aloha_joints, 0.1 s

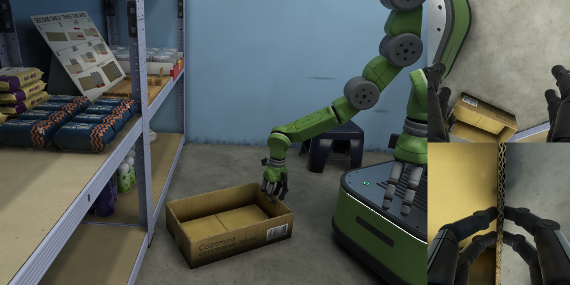R joints 34 -10 29 40 160 70 -56, 334 -370 98, -1 -1 -100, -100 -6 1, 0, tips 18 -6 146, 18 9 146, -18 7 145, -18 -8 146. L joints -13 -44 68 86 124 143 -13, 359 133 410, 0 0 -100, 86 50 0, 126, tips 18 74 147, 18 -74 147, -18 -74 147, -18 74 147. Torso joints 263. Base. Camera 1058 571 817, -40 -83 -39, -90 43 3
[-0.230, -0.761, 1.191, 1.498, 2.162, 2.489, -0.220, 1.00, 0.018, 0.074, 0.147, 0.018, -0.074, 0.147, -0.018, -0.074, 0.147, -0.018, 0.074, 0.147, 0.587, -0.167, 0.504, 0.700, 2.794, 1.216, -0.976, 0.00, 0.018, -0.006, 0.146, 0.018, 0.009, 0.146, -0.018, 0.007, 0.145, -0.018, -0.008, 0.146, 0.263, 0.000, 0.000, 0.000]

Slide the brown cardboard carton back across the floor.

[-0.229, -0.761, 1.190, 1.499, 2.164, 2.489, -0.220, 1.00, 0.018, 0.074, 0.147, 0.018, -0.074, 0.147, -0.018, -0.073, 0.147, -0.018, 0.074, 0.147, 0.407, -0.172, 0.493, 0.723, 2.803, 1.227, -0.771, 0.00, 0.018, 0.019, 0.131, 0.018, -0.029, 0.119, -0.018, -0.028, 0.121, -0.018, 0.029, 0.121, 0.263, 0.000, 0.000, 0.000]
